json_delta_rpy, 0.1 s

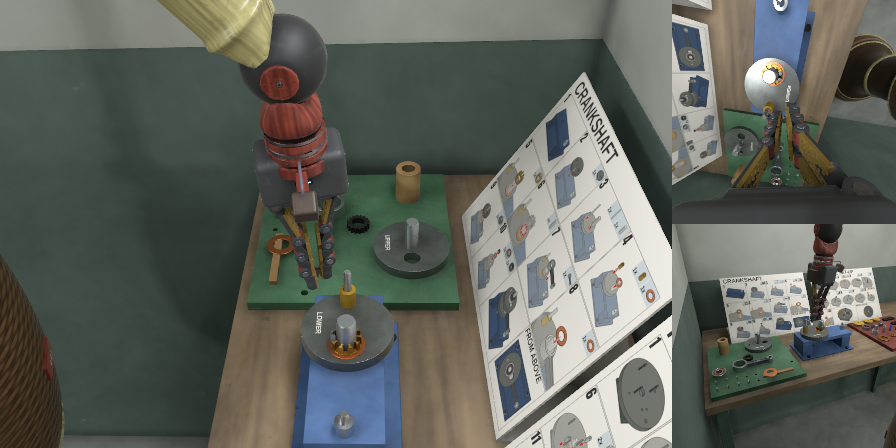R 559 -120 171, 7 4 -100, -99 16 -6, 5. Camera 418 -713 743, 21 74 -64, 95 -31 -4

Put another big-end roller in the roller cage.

{"arm": {"position": {"x": -3.1, "y": -19.6, "z": -7.0}, "rotation": {"roll": 0.8, "pitch": 0.1, "yaw": -3.5}, "grip": 0.00}}
